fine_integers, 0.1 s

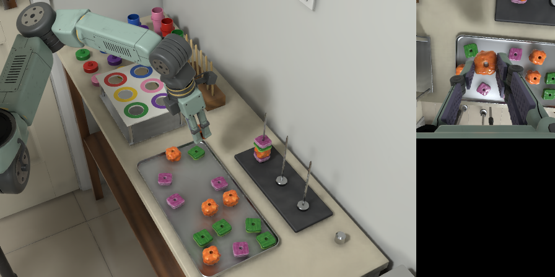R 673 65 142, 22 7 -97, 27 -96 0, 34. Base. Camera 421 -857 1049, 21 68 -70, 95 -30 -1
67330,6511,14192,-30571,-4195,-3592,3394,0,0,0

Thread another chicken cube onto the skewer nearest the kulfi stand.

71720,5135,16592,-30674,-3809,-3728,3086,3,10,1
